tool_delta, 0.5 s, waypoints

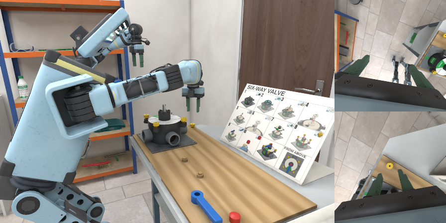R 130 325 1152, 0 100 1, 92 0 -40, 43. L -187 96 1413, 0 100 0, 48 0 -88, 110. Base. Camera 442, -1 28 96, 100 3 0

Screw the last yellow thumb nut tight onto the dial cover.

R498499580 L500500500 B500500500
